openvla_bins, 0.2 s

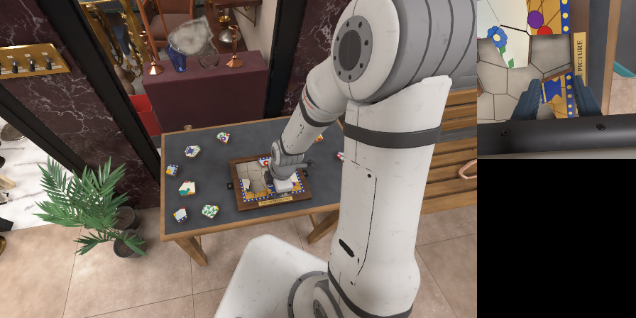R 126 104 757, 0 55 84, 18 82 -54, 39. Base. Head 26 57. Camera 739, 0 -55 -84

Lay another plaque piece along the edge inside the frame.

128 130 131 128 128 128 80 128 128 128 128 128
